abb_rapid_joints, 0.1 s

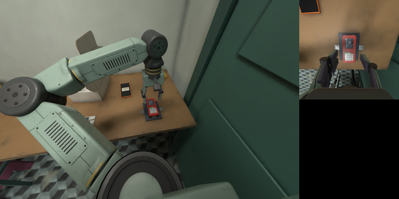R joints -52 106 66 123 63 100 102, 569 -89 111, 0 0 -100, 0 -100 0, 64. Torso joints 503. Base. Camera 234 -14 471, 66 -12 -74, -18 -98 0
MoveAbsJ [-51.6,106.3,65.6,123.1,62.6,100.3,102.4], vmax, fine, tool0;
g_MoveTo 63.8;
Set_torso [502.7];
Set_base [0.0,0.0,0.0];

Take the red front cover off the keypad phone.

MoveAbsJ [-51.6,105.7,66.6,124.0,63.6,99.6,102.1], vmax, fine, tool0;
Set_base [-0.1,0.0,0.0];
